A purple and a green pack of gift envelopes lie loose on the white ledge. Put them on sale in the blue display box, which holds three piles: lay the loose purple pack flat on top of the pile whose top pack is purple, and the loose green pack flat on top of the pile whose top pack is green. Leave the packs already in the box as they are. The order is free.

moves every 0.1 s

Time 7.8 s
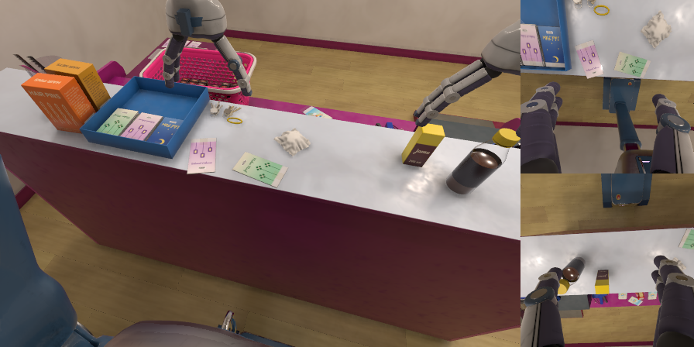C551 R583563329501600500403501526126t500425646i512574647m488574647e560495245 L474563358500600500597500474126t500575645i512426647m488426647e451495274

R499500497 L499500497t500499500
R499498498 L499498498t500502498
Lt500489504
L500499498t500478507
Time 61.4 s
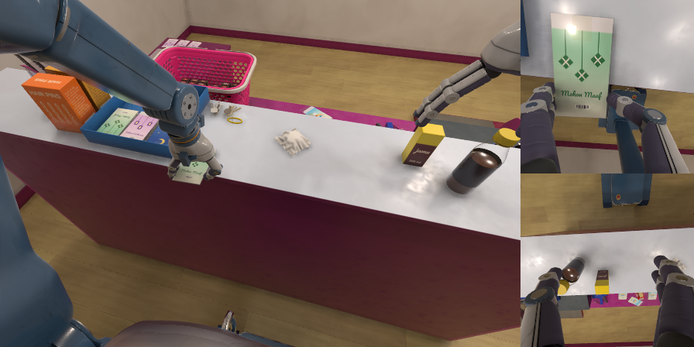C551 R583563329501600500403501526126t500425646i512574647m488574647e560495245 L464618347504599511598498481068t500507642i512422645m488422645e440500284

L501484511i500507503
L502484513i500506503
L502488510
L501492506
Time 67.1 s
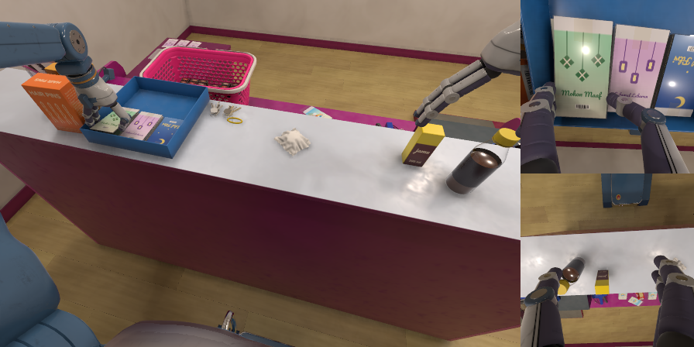C551 R582563329500600500403501525126t500425646i512574647m488574647e560495245 L401613385504600508597498477068t500507643i512422646m488422645e402528299

hold
Lt500504500m500499500
Lt500506501i500500501m500499500
Lt500506501i500501500
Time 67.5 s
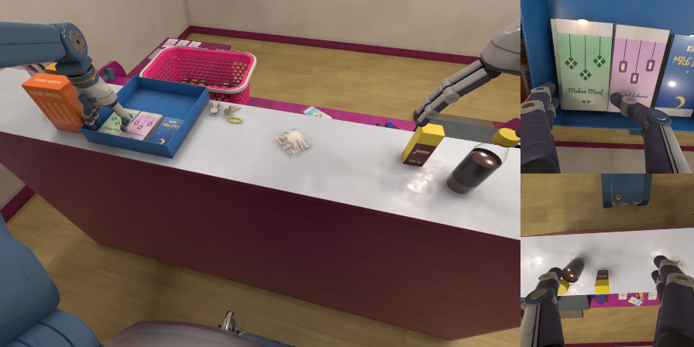C551 R582563329500600500403501525126t500425646i512574647m488574647e560495245 L401613385504600508597498477076t500514644i512420644m488422645e402528299

Lt500505501i500501501
Li500501500
Lt500501500
hold
Lt500499499
hold
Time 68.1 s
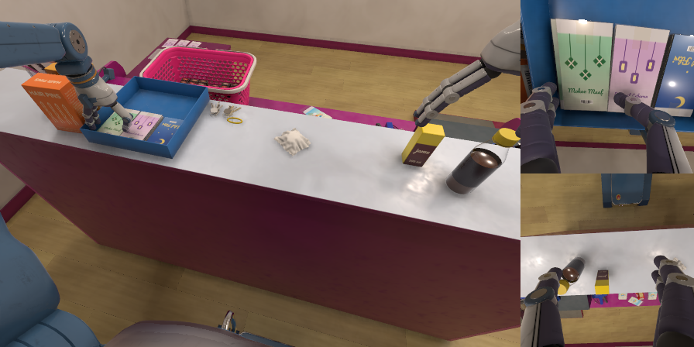C551 R582563329500600500403501525126t500425646i512574647m488574647e560495245 L401613385504600508597498477079t500518644i512422645m488422645e402528299

Lt500520502i500518503m500518503
L498495494t500547502i500512502m500512502
L500490494t500552502i500501501m500502501
L501481494
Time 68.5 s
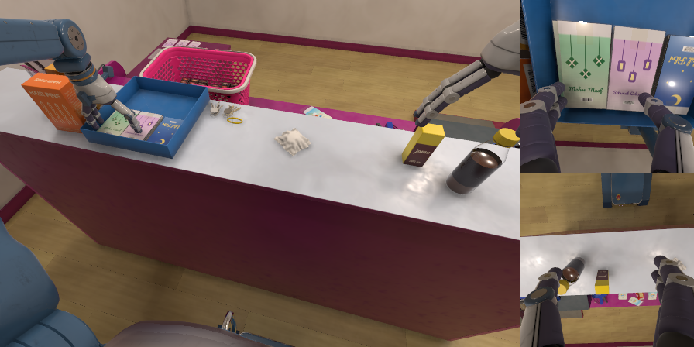C551 R583563329501600500403501525126t500425646i512574647m488574647e560495245 L402611385504600508597498477115t500562648i512430647m488430647e402527298

L502472494
L501464491499500500500t500508499m500498500
L501461487t500504499
L501464478497500501500
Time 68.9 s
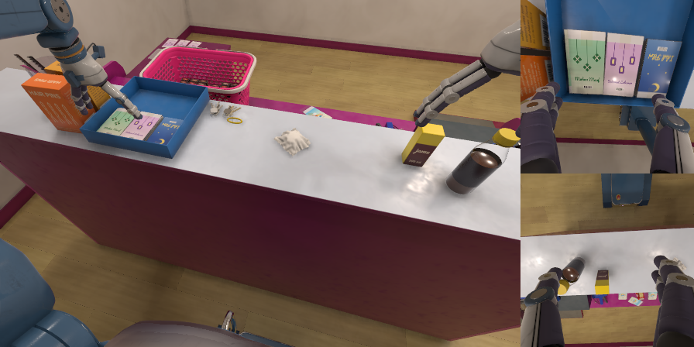C551 R582563329500600500403501525126t500425646i512574647m488574647e560495245 L403596383504600507597498477126t500575646i512426646m488426647e403522295

L502469468494501503500
L504476460492501503500
L504482458492501503500
L502488466494501502500
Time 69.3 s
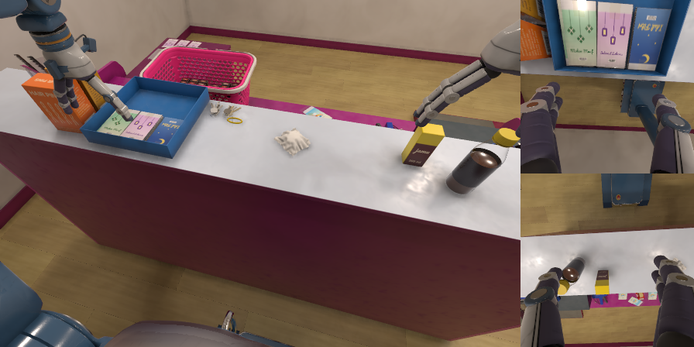C551 R582563329500600500403501525126t500425646i512574647m488574647e560495245 L405587369500600499597500474126t500575645i512426646m488426647e399516285

L501492476495500501500
L500496487
L499499493
hold
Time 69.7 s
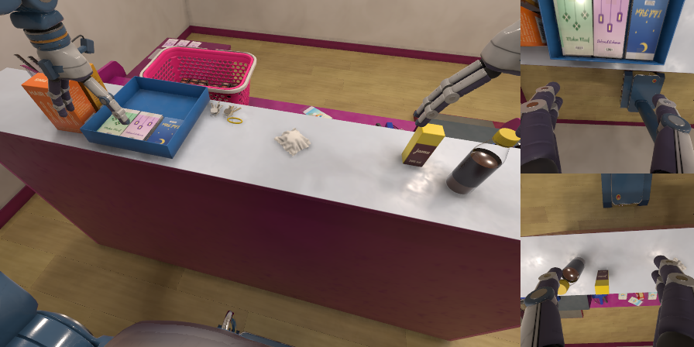C551 R583563329501600500403501525126t500425646i512574647m488574647e560495245 L406586365499600495597500474126t500575645i512426646m488426647e398515282

hold
hold
hold
hold
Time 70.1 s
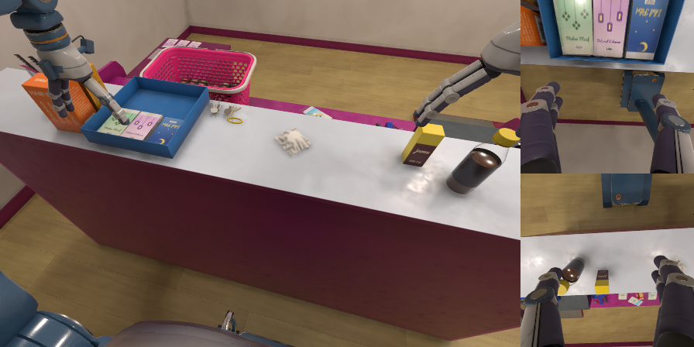C551 R583563329501600500403501525126t500425646i512574647m488574647e560495245 L406586365499600495597500474126t500575645i512426646m488426647e398515282

hold
hold
L498499496
hold
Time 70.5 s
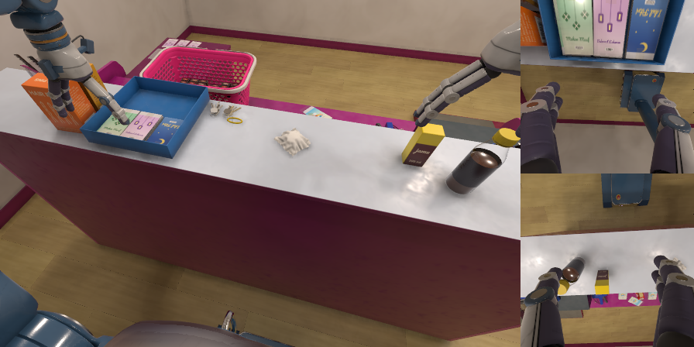C551 R582563329500600500403501525126t500425646i512574647m488574647e560495245 L406586365499600495597500474126t500575645i512426646m488426647e398515282

hold
hold
hold
hold
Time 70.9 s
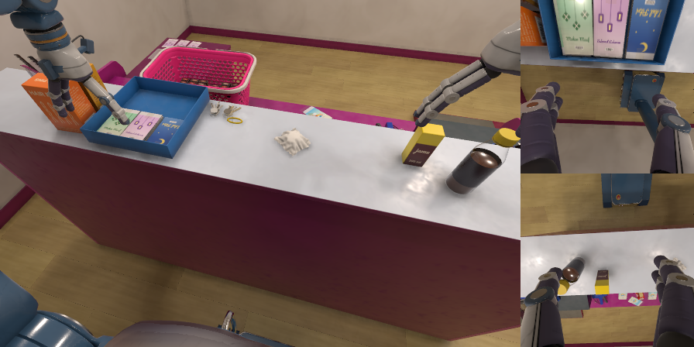C551 R583563329500600500403501525126t500425646i512574647m488574647e560495245 L406586365499600495597500474126t500575645i512426646m488426647e398515282

done
